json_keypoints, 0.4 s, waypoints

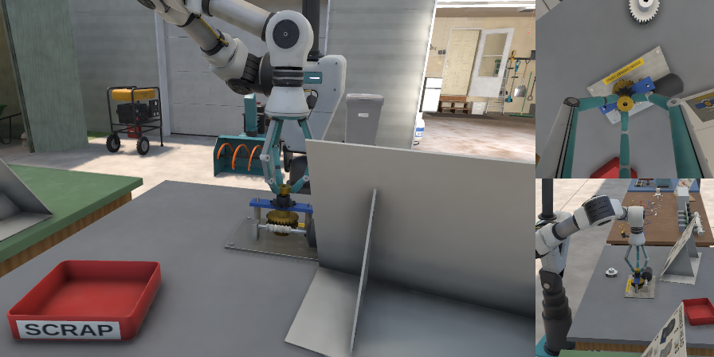R 451 72 112, 0 0 -100, 77 64 0, 27, tips 0 -19 199, 18 11 199, -17 10 199. Base. Camera 1068 274 340, -89 -34 -31, -37 93 3
{"arm": {"points": [450.4, 71.4, 232.0, 432.4, 56.6, 112.0, 468.7, 86.5, 112.1], "thumb": [0.0, -19.2, 198.8], "index": [17.8, 10.7, 199.3], "middle": [-17.1, 9.8, 198.9]}, "base": [0.0, 0.0, 0.000]}

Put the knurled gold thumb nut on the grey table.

{"arm": {"points": [450.2, 71.5, 233.2, 454.4, 56.5, 113.2, 445.5, 87.3, 113.3], "thumb": [0.0, -12.6, 197.0], "index": [7.8, 3.1, 195.5], "middle": [-7.4, 5.3, 195.8]}, "base": [0.0, 0.1, 0.000]}
